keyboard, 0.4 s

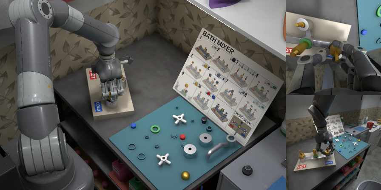R -130 1247 1269, 2 100 -5, 32 -6 -95, 31, tips 0 -22 175, 30 5 172, 0 33 179, -30 7 173. Base. Camera 1343, 0 71 71, 100 0 0

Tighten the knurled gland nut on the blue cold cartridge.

> e7 x15 middle 0 -1 -1
